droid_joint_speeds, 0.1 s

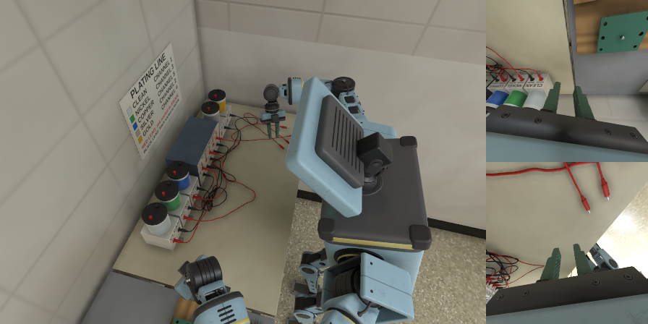R joints 111 81 -101 93 114 -90 -109, 380 -463 124, -22 37 -90, -87 -50 0, 26. L joints 128 67 -104 118 85 -69 33, 496 301 220, 40 -14 -91, 34 94 0, 26. Torso joints 468. Base. Camera 265 535 1109, 17 -62 -77, -96 -27 1

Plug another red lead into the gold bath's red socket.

[0.05, -0.03, -0.19, -0.10, -0.26, -0.26, -1.03, 0.77, 0.06, -0.01, -0.05, 0.00, 0.02, 0.01, 0.00, 0.77, -0.003, 0.000, 0.000, 0.00]
